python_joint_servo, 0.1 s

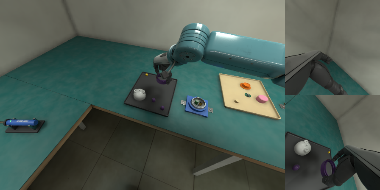R joints 107 25 -87 100 59 -70 39, 609 -39 89, 15 -15 -98, 80 60 3, 34, tips 15 12 124, 16 77 125, 6 45 63. L joints 153 42 -84 117 74 -98 144, 530 152 432, 69 -45 -56, -57 -82 -3, 96, tips 15 12 123, 21 -106 124, 4 -106 125. Torso joints 159. Base. Camera 215 8 407, 66 7 -75, 10 -99 0
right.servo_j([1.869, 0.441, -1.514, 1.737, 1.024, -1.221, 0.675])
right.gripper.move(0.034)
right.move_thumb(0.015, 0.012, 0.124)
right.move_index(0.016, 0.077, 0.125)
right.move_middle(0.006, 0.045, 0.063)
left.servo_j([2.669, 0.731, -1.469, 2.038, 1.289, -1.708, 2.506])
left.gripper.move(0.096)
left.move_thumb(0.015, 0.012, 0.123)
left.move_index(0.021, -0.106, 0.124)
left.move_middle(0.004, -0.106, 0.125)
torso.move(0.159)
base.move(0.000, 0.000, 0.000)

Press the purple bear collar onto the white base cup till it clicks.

right.servo_j([1.854, 0.541, -1.492, 1.786, 1.122, -1.131, 0.462])
right.gripper.move(0.019)
right.move_thumb(0.016, 0.021, 0.123)
right.move_index(0.016, 0.067, 0.123)
